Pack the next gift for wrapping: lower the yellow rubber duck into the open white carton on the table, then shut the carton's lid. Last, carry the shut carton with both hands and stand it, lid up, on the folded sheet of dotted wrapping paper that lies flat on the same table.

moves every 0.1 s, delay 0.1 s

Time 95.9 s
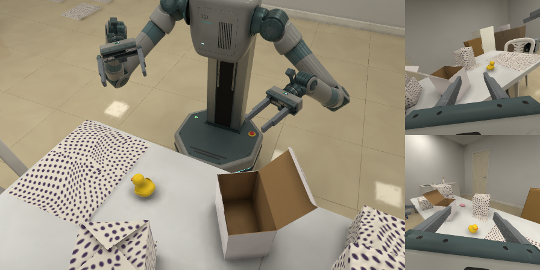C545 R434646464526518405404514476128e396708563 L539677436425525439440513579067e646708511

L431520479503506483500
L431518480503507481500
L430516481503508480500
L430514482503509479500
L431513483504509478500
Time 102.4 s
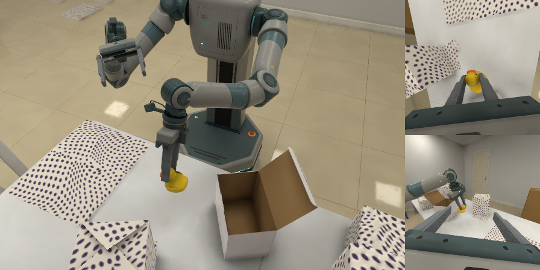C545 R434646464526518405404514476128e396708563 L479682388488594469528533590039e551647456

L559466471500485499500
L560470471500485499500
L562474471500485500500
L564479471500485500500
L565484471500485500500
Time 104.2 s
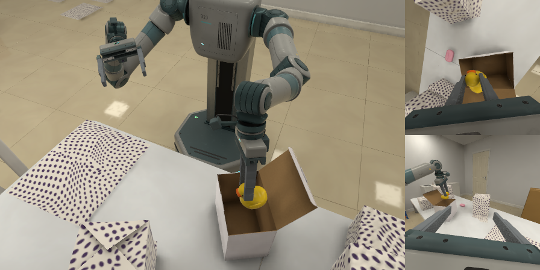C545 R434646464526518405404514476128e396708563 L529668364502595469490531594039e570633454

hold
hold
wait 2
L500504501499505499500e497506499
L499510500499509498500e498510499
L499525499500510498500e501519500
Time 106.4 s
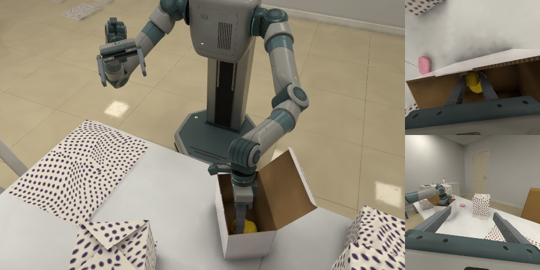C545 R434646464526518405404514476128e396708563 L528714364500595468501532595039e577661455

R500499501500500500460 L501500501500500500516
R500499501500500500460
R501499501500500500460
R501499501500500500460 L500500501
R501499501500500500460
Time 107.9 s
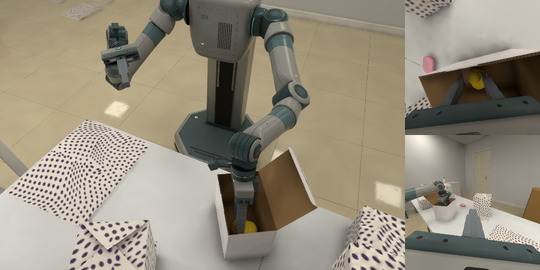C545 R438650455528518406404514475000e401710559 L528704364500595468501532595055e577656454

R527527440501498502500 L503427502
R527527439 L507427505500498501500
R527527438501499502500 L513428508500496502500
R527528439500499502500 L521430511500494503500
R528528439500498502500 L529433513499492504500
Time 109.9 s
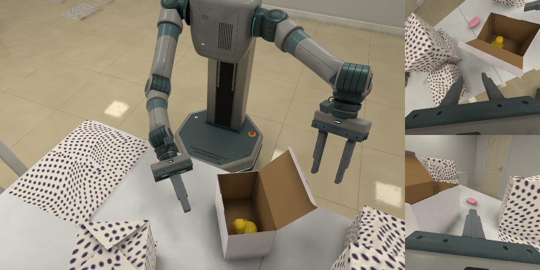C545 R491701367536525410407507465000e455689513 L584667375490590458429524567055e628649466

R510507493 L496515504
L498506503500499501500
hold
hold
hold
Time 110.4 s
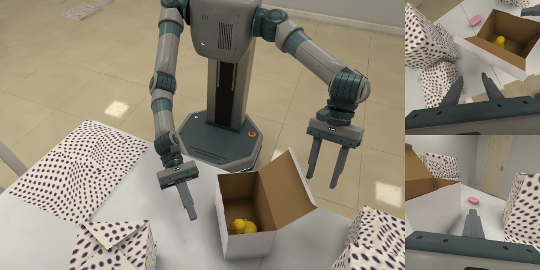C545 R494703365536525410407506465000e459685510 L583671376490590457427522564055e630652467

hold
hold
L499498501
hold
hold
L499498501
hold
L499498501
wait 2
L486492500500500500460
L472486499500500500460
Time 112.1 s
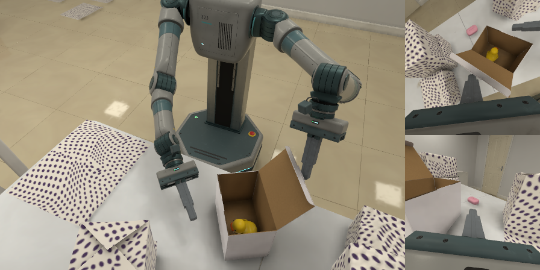C545 R494703365536525410407506465000e459685510 L566661374489590458427522565000e616646460

L452479497
L450488497500498500500
L449497497500497501500e456498490
L450505496500493503500
L450511496500490505500
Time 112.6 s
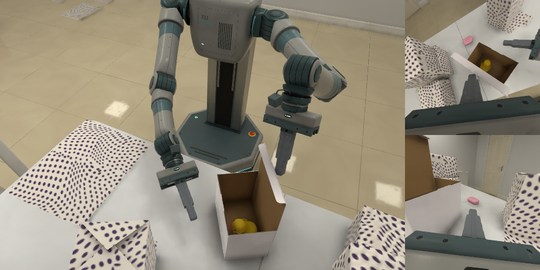C545 R494703365536525410407506465000e459685510 L547657372490590458425521562000e599642455

L452517496501486507500
L454522497501484508500
L458528497502482508500
L463533498502482509500
L469537498502482508500
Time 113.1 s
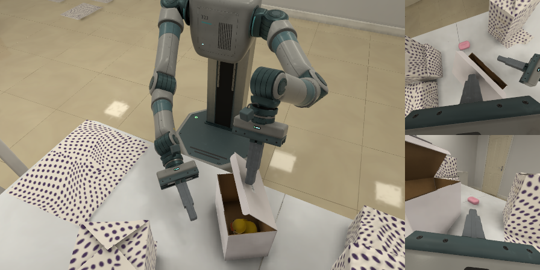C545 R494703365536525410407506465000e459685510 L529667370490590458411511545000e586647454

L476538499501484508500
L482536500501488506500
L489532501500492504500
L493524501
L497518501
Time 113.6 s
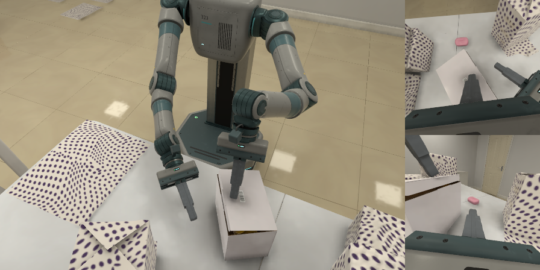C545 R494703365536525410407506465000e459685510 L522681369490590458404503529000e582656454

L498509501
hold
hold
L500499502
hold
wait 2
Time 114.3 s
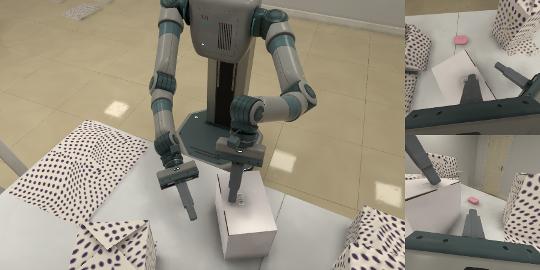C545 R494703365536525410407506465000e459685510 L522684369490590457404503529000e582657454

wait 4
R504498504 L510487503500499501500
R508497505 L522478504
R513497506 L542476505500497503500
R516497506 L558484507500496505500e544506506
R516498506 L568495507501495507500
R516498506 L570505507501493509500
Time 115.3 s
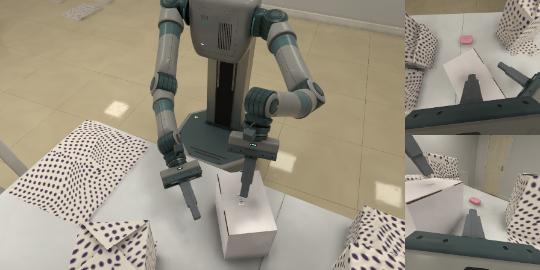C545 R498703365536525410407506465000e461686511 L535678370488589457403499526000e596658456

R515498506 L562521506501491511500
R514498506 L550537506501489514500
R512498505 L532551505501488515500
R511498504 L517555504501488514500
R509498504 L505549502500490511500
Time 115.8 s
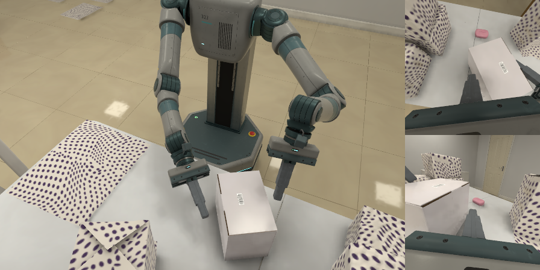C545 R504703366535525410407506465000e464688511 L556690372478587456402482513000e616671465

R506498504500501499500 L500538502500493509500
R504498504 L498523502500496505500
L499511502500498503500
R501498503500500500500
hold
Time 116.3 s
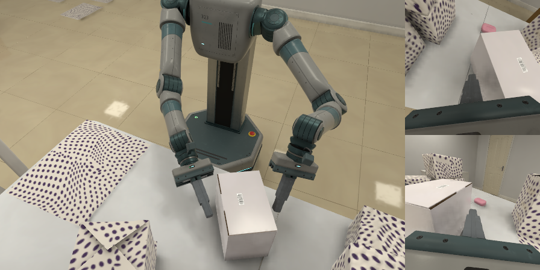C545 R506703367535525410406507466000e466689512 L557703372474585454404473505000e620678469

hold
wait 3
R499496504 L499498501
R499496505
hold
L499498501
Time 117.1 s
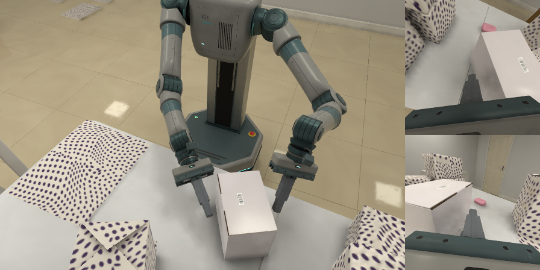C545 R506702367535525410406507466000e465690512 L557703372473585454404472505000e619678469

hold
hold
R506499502e500493497 L493499501
R512500502e503491495 L488498500
R516500502e506491496 L483498500
R517499503e510494497 L483498500
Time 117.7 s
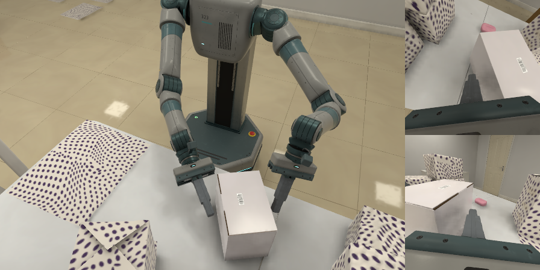C545 R508702367535525410406507466000e465689512 L555703372473585454404472505000e618678468

R516498503e511495498 L485498500
R514498504e510497498 L487499500
R511498504e508496498 L488499500
R509498504e505496498 L490498501
R510495504e502494497 L490495501
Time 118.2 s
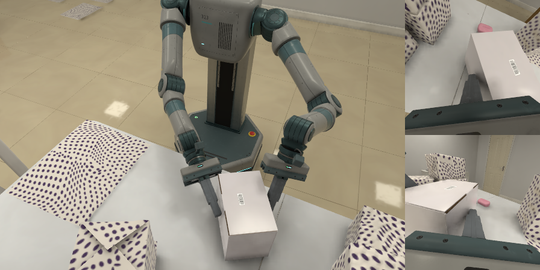C545 R513703368534525409406507466000e468688512 L550703371474585454404473504000e614678466

R509490504e500493496 L491490501
R509479504e498491496 L491480501
R509468504e494486494 L492470502
R510459505e491482492 L492461502
R510456505e488478491 L492458503
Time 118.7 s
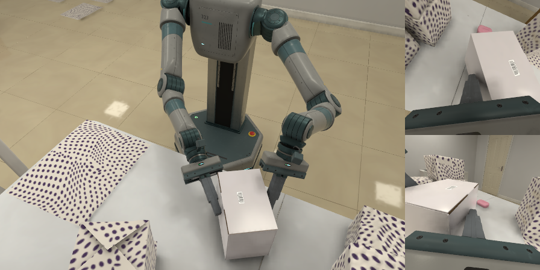C545 R513697367533525409406506468000e466686510 L550698371475585454403474503000e612674464

R510459505e488477491 L492461502
R509466505e491480492 L492468502
R509477505e496486494 L492479502
R510486504e500490496
R510492504e502493497 L492494502
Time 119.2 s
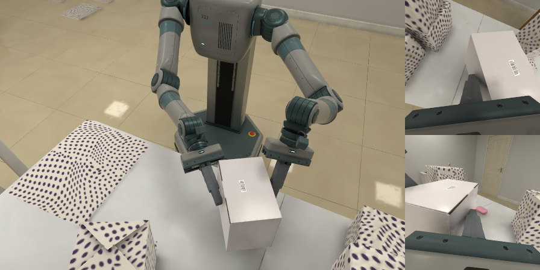C545 R513685368533526409406506468000e462681508 L550685371476585454403474503000e611668462

Re503494498
hold
hold
hold
R508496505 L491498502
R506496506 L489498503
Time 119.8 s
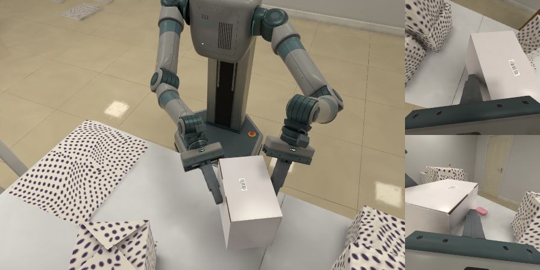C545 R513684367533525409406506468000e461680508 L550685371476585454403474503000e611668462

R500496509499499499500 L483498505500503502500
R493497512 L476498508500504502500
R483497517499501499500 L466498512500505502500
R473496522499501499500 L456498516500505502500
R463497527500502499500 L446498520500506502500e473509495
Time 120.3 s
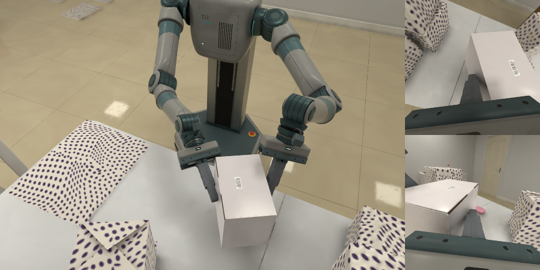C545 R507685370531525408405506470000e456686511 L544685373474585455404474505000e608669461

R456496531499503499500 L438498523499507502500e466509493
R450497533499504499500 L433498526500508502500
R448497534499504499500 L431498527500509502500
R447497534499504499500e457521525 L429498528500509502500
R447497534499503500500e457518526 L429498528500509502500
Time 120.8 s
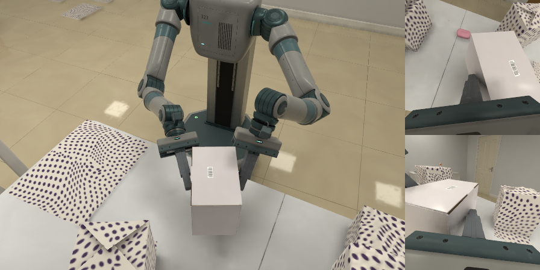C545 R485684382523526406403506478000e440698521 L523685382471585457404474513000e595671459

R446497535499504500500e458516527 L428498528500508502500
R446497535499504499500 L428498528500508502500
R446497534499504499500 L428498528500508503500
R446498534499504499500 L428498528500509503500
R446498533499504499500 L428498528500509503500
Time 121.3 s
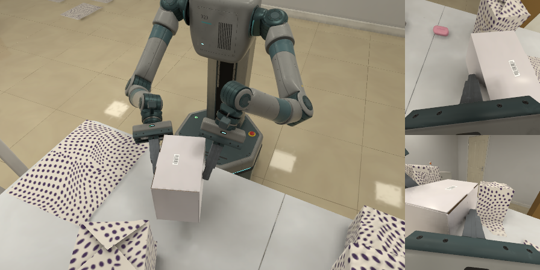C545 R460684395514526404401506487000e423705533 L497685391468585459406475521000e579671457

R446498533499504499500 L428498529500509502500
R446497533499504499500 L428498529501509502500
R446497533500504499500e463502532 L429498530501508502500
R446497533500504500500 L429498530501508502500
R447497533499504500500 L429498530500508503500e446497509
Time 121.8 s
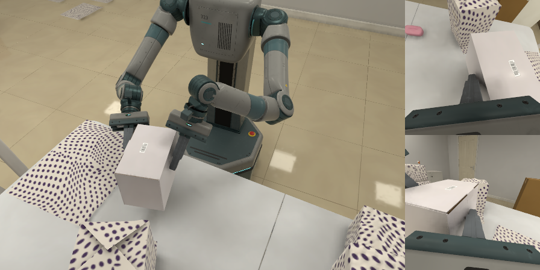C545 R435684408505526403400506497000e409707546 L472685401464586463408475530000e561669458

R447498533499504500500 L428497529500509503500
R447498533499504499500 L428498530500509503500
R447498532499504499500 L429498530500509502500
R447499532499504499500 L429498530500509502500
R447498531499504500500 L429497530500508502500
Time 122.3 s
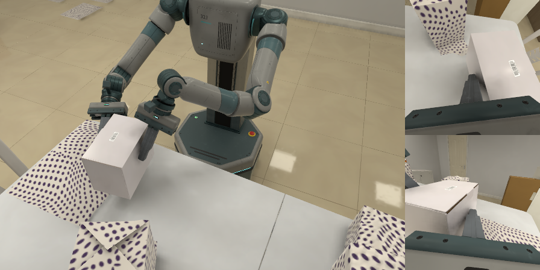C545 R410684421496526403400506506000e397708561 L446685411461586466411475539000e541665462

R447498531499504500500e472492536 L429497530501508503500
R448497530499504500500 L430497530501508503500
R449498530499504499500 L432498530501508503500
R453501528499504499500 L436500529500508502500
R458504525499503499500 L441503527500507502500
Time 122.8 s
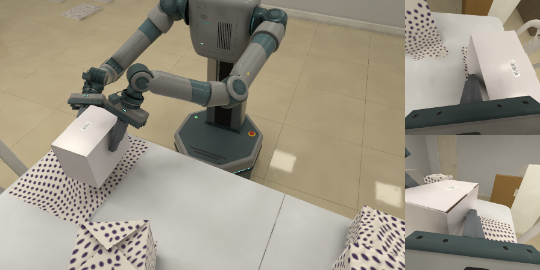C545 R388684433488525404401506514000e388705573 L422685419458586470415474546000e524659468

R465510521499502500500 L449509524500507503500
R473515517499501500500 L457514521
R482520512500501500500 L467520518500505503500
R490524508 L475523514
R497526504e502506510 L482525511
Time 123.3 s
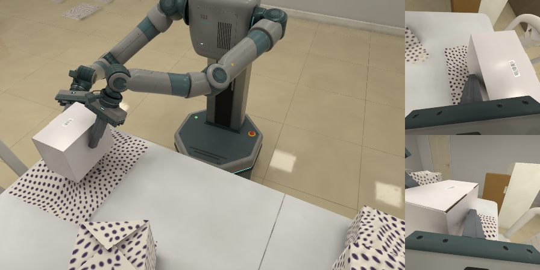C545 R371689442483525405402506519000e384705585 L404690426456586473418474551000e510654478

R502527501e503507508 L487525509
R505526499e504507505 L491524508
R508523498e505508503 L494521507
R509518498e505506501 L495516507501502503500
R509512498e503504500 L495511506
